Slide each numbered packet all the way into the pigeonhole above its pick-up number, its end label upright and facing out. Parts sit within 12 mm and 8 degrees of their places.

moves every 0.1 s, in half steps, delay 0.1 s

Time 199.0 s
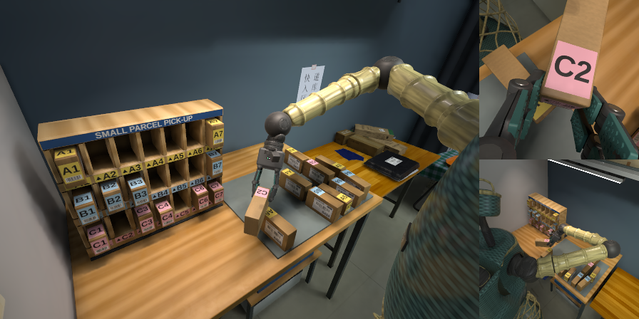C531 R523620395478586454410501544042e638534473

R429496444502552500500e412432481
R436498450502546500500e410428474
R441496453500544500500e411434468
R443498453500544500500e412460471
R443502453502542500500e418500480
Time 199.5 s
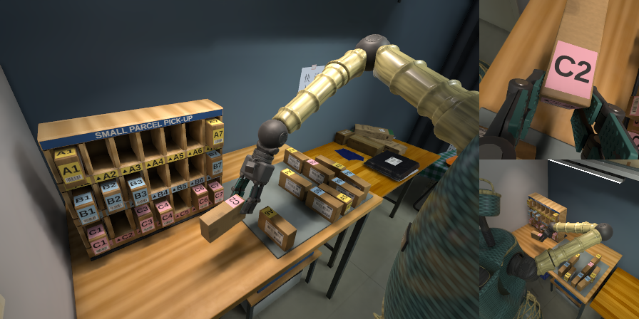C531 R504620380460587470441500581042e613518467

R439502454502542500500e418522482
R436508451500546498500e404522473
R433510447500550498500e394520464
R430516440502554500500e385528458
R427518437502558500500e372534442
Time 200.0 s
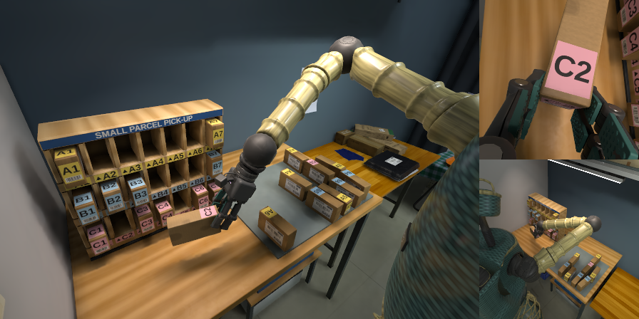C531 R487622366453588492483500599042e587523458

R421518434500560502500e369536431
R421518434501560504500e373534422
R421520436501560504500e375538412
R422520438501560504500e383538406
R422522438503560505500e389540399
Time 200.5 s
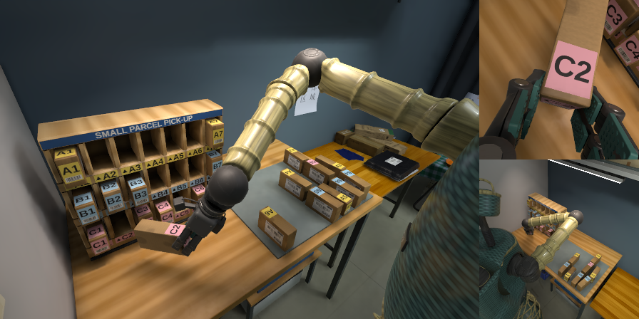C531 R468627351454587516534500594042e553532437

R423524442505560505500e396544393
R422526446504558507500
R426528449504556507500
R440524459504546507500
R456518471505534505500e456532428
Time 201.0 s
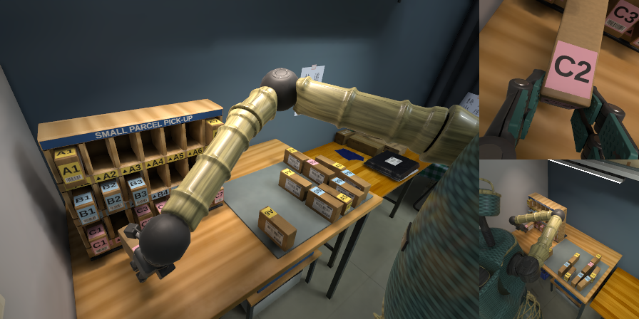C531 R447634337467585542578500562042e530542409

R475510486503520503500
hold
hold
R502498500501500502500
hold
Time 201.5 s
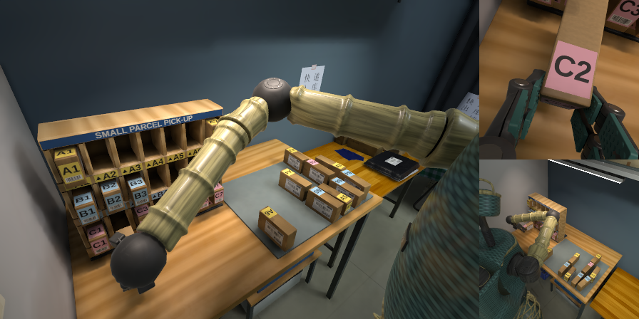C531 R445635336468584544582501557042e527545404

R500500498
hold
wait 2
R500500502
hold
hold
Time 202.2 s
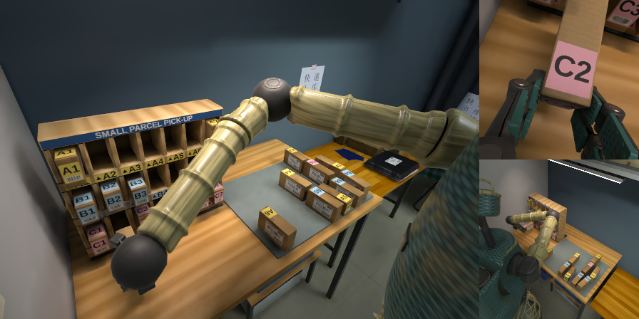C531 R445636336468584544582501558042e527545404

hold
R488498514
R476498531
R469498544e508502516
R467498550e510506519
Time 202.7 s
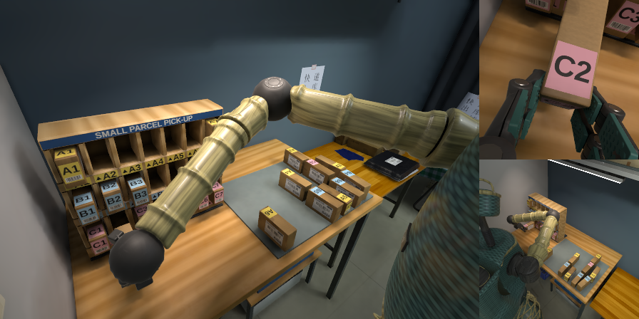C531 R441635342468584544582500558042e528545406

R465498551e510506519
R464498553e508504516
R463498553e509498514
R463500553e507500512
R464498553e504504509
